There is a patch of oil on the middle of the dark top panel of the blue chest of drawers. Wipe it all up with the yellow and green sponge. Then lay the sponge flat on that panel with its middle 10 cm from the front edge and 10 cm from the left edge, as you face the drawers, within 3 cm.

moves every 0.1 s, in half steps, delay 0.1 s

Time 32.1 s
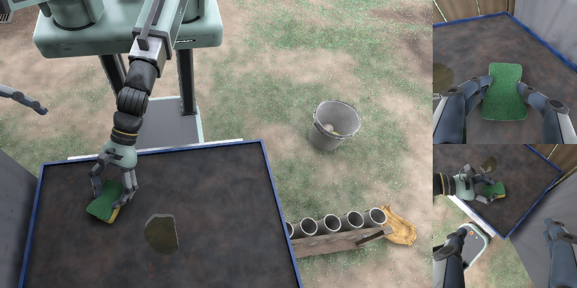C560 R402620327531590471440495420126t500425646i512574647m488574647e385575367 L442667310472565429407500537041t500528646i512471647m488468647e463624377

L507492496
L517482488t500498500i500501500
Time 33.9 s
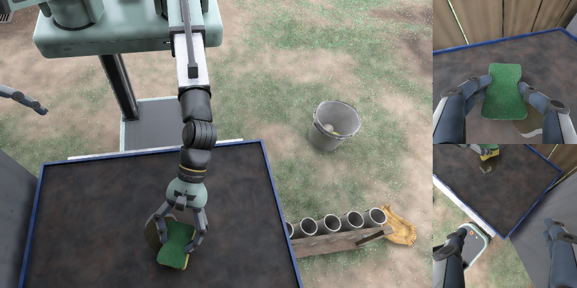C560 R402620327531590471440495420126t500425646i512574647m488574647e385575367 L487662283481563425403500525045t500530646i512470647m488467647e495622353

hold
hold
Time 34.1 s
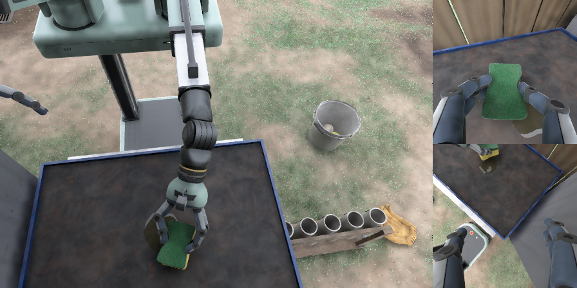C560 R402620327531590471440495420126t500425646i512574647m488574647e385575367 L487662283481563425403500525045t500530646i512470647m488467647e495622353

hold
L497498500
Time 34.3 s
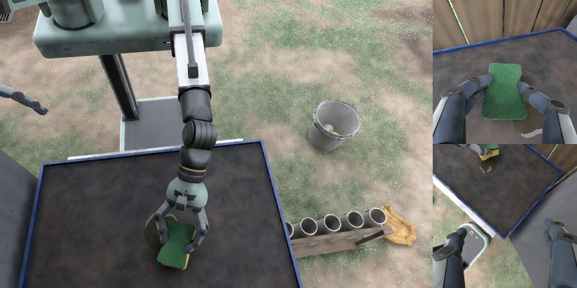C560 R402620327531590471440495420126t500425646i512574647m488574647e385575367 L487662283481563425403500524045t500530646i512470647m488467647e495622353

hold
hold
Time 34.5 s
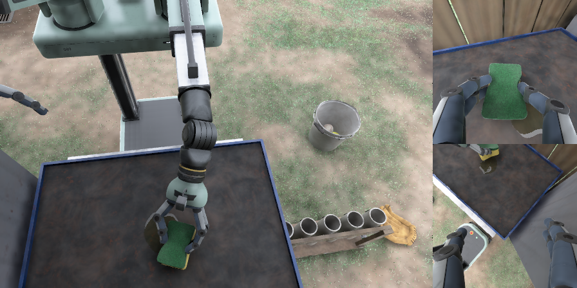C560 R402620327531590471440495420126t500425646i512574647m488574647e385575367 L487662283481563425403500524045t500530646i512470647m488467647e495622353

hold
L500510500
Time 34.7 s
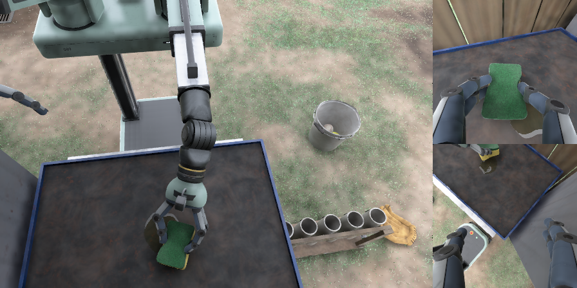C560 R402620327531590471440495420126t500425646i512574647m488574647e385575367 L487662283481563425403500524045t500530646i512470647m488467647e495622353

L500524500
L492532503
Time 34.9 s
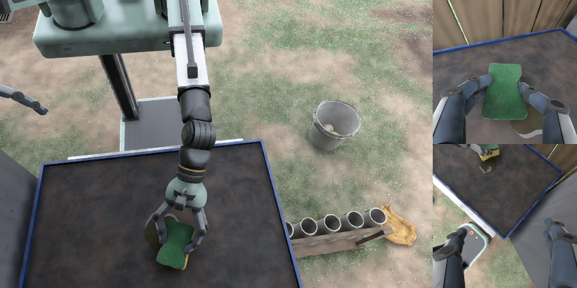C560 R402620327531590471440495420126t500425646i512574647m488574647e385575367 L487663283481563425403500524045t500530646i512470647m488467647e495622353

L479532507
L455522512
